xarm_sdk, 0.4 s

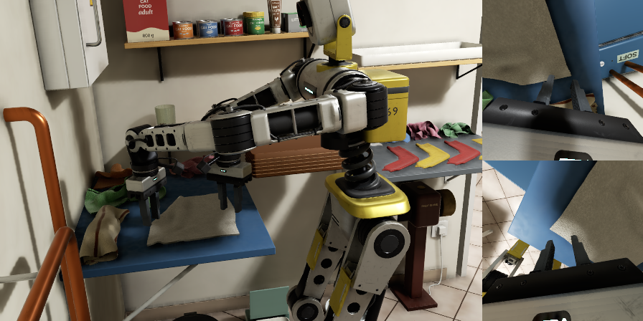R 337 39 74, 0 -1 -100, 78 -63 0, 33. L 544 61 74, -1 0 -100, 49 87 0, 32. Base. Camera 452 1213 588, -12 -94 -31, -99 14 -5
right.set_servo_cartesian([337.5, 39.5, 73.8, 179.8, 0.3, 51.0])
right.set_gripper_position(258)
left.set_servo_cartesian([543.5, 61.1, 74.2, -179.7, -0.3, 150.9])
left.set_gripper_position(251)
base.move(0.0, 0.0, 0.0)

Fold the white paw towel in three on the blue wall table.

right.set_servo_cartesian([337.3, 49.7, 73.2, 179.9, 0.0, 47.6])
left.set_servo_cartesian([551.6, 61.3, 73.3, -179.9, -0.1, 147.9])
